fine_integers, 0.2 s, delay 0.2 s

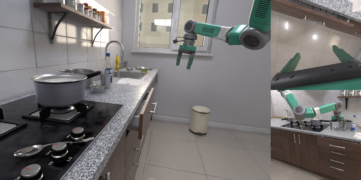R 515 142 323, 4 12 -99, 89 46 9, 110. Camera -497 257 395, 96 17 -24, 18 -98 5
51511,14189,32288,-16093,-26521,-1959,11000

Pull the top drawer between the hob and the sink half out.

51531,14202,27814,-16098,-26523,-1964,11000
